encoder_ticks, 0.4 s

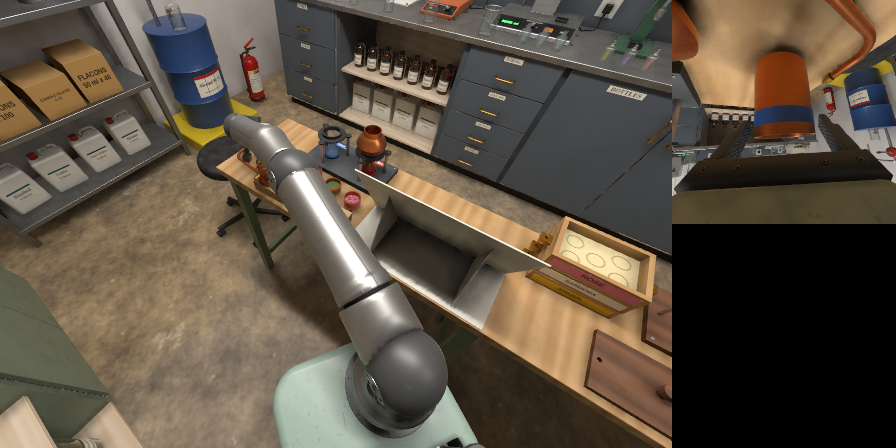R joints -7 73 11 37 -65 41 -105, 909 44 99, 69 -38 -61, 47 88 -1, 95. Torso joints 480. Base. Head -21 53. Camera 2 123 704, 56 -22 -80, -36 -93 0
1971,2881,2170,2474,1304,2509,858,95,480,0,0,2048,1805,2649

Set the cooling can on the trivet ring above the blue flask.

1970,2880,2169,2475,1303,2509,859,69,480,0,0,2048,1805,2649
